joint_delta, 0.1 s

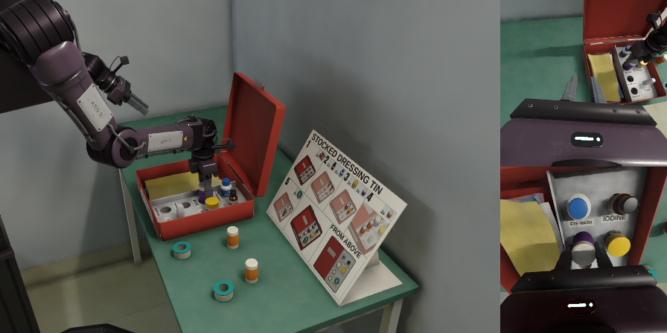R joints 19 -5 -21 56 -8 -76 45, 503 -62 70, -1 0 -100, -27 -96 1, 40. L joints -19 42 -1 118 -39 -30 45, 464 220 263, 62 -34 -71, -48 -87 0, 24. Torso joints 945. Base. Camera -151 -1089 868, 54 67 -51, 78 -63 0

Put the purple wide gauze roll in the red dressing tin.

R502500497488503513500490 L500500500500500500500500 B500500500
